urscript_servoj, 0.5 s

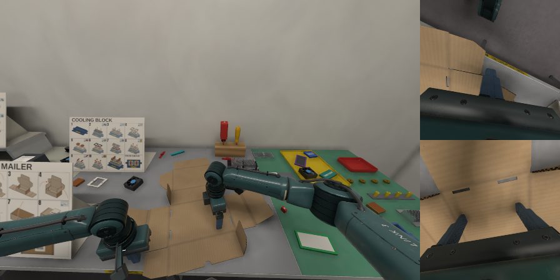R joints 67 14 -86 83 68 -86 -35, 457 -17 15, 0 0 -100, -97 -23 0, 100. L joints 59 63 -85 133 63 -83 84, 301 222 33, 1 0 -100, -22 97 0, 0. Torso joints 392. Base. Camera 117 0 545, 87 1 -50, 1 -100 0
servoj([1.1755, 0.2526, -1.4977, 1.4514, 1.1929, -1.5032, -0.6073]) # right
rq_move(22) # right
servoj([1.0229, 1.1008, -1.4829, 2.3201, 1.1065, -1.4456, 1.4624]) # left
rq_move(255) # left
set_torso([0.392])
set_base([0.000, 0.000, 0.0000])

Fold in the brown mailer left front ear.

servoj([1.1524, 0.2447, -1.5149, 1.4230, 1.1756, -1.4721, -0.6187]) # right
rq_move(23) # right
servoj([0.9765, 1.0634, -1.5076, 2.2602, 1.0484, -1.4026, 1.4553]) # left
set_torso([0.390])
set_base([0.000, 0.000, 0.0001])
